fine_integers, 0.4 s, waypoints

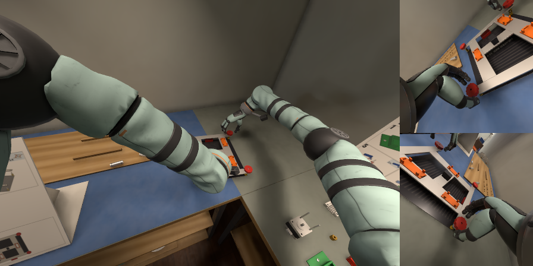R 641 -287 58, 0 0 -100, 13 99 0, 41, tips 13 13 104, 20 66 106, 6 66 106. L 437 -74 57, 0 0 -100, -97 -25 0, 40, tips 13 -13 104, 20 -65 105, 6 -66 105. Base. Head -12 30. Camera 193 -21 480, 72 -18 -67, -20 -98 4
64085,-28688,5752,-2099,-31345,-22,4064,1285,1268,10442,2042,6626,10575,561,6558,10569,43748,-7379,5688,-24851,19198,27,4013,1289,-1274,10426,2022,-6543,10528,558,-6550,10512,0,0,0,-2109,5231

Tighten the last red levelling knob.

64111,-28674,5035,-2088,-31353,-22,4057,1210,1214,10442,1946,6699,10573,562,6548,10569,43771,-7468,4927,-24843,19209,5,4064,1304,-1271,10427,2024,-6463,10526,556,-6558,10511,-7,-33,-3,-2178,5198
